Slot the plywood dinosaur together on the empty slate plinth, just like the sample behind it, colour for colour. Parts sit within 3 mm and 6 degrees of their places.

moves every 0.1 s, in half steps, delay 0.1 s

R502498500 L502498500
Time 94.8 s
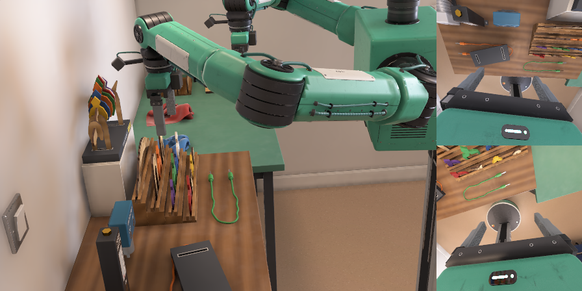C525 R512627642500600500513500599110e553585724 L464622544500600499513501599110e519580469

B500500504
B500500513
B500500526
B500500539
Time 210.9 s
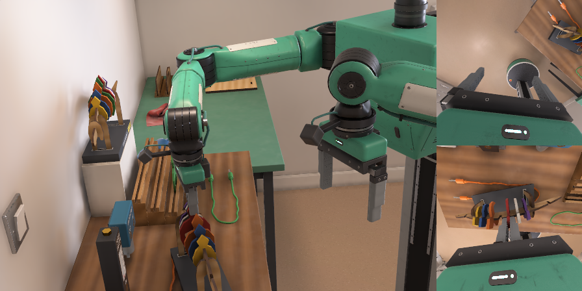C525 R475667518501600500476500597005e480611611 L546622446500600501455499589110e635587422

hold
hold
hold
hold
hold
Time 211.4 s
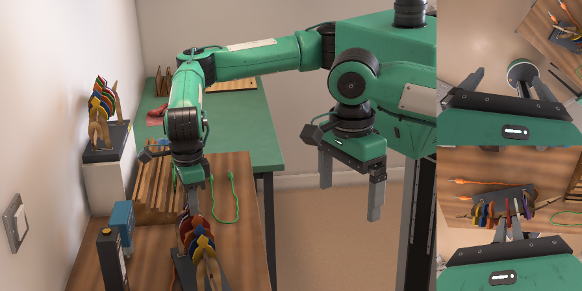C525 R475667518501600500476500597013e480611611 L546622446500600501455499589110e635587422

R500482502
R502462502e499474494
R501440508500502500500e500466500
R499426518500506500521
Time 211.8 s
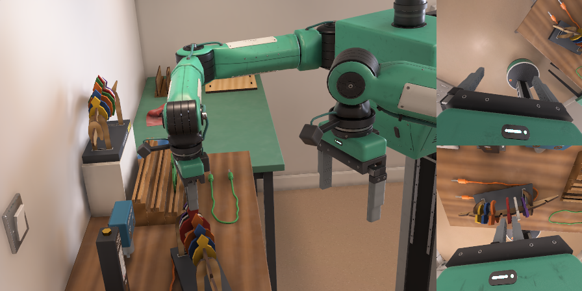C525 R475661518501600500476500597013e480608611 L546622446500600501455499589110e635587422

R494434540500518500500
R489450559500530500500
R487470569500536500500
R487484569500536500500
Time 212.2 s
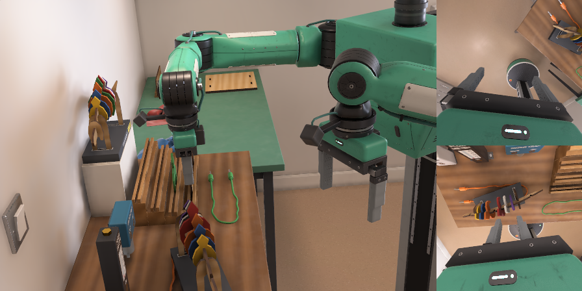C525 R473649527501600500492500600034e479601618 L546622446500600501455499589110e635587422

R487492569500536500500
R487496569500536500500
R487498571500536500500
R487502571500534500500
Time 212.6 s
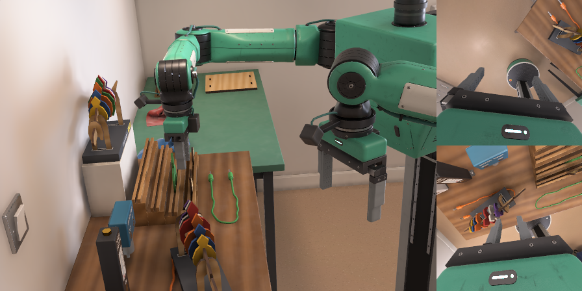C525 R470647542500600500521500598034e478601633 L546622446500600501455499589110e635587422

R487504569500534500500
R487506569500536498500
R487508569500536498500
R487510569502536500500e511504556
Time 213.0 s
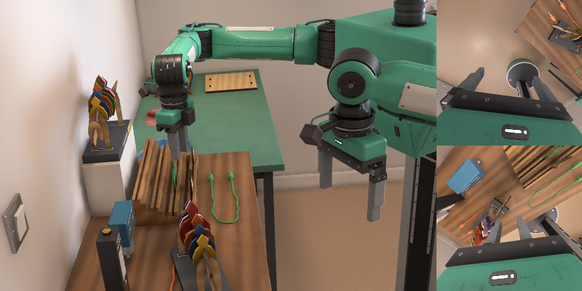C525 R467649557501600500546500589034e480602647 L546622446500600501455499589110e635587422

R487512569502536500500e514498555
R487512569500536500500e516502555
R489514569500536500500
R487516569500536500500
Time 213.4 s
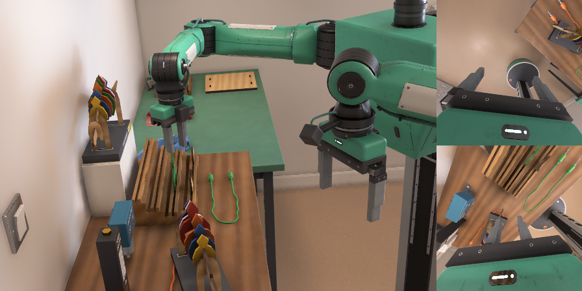C525 R463651572500600500569499572034e483602661 L546622446500600501455499589110e635587422

R487518567500534500500
R487518567500534500500
R487520567500536500500
R487524569500536500500
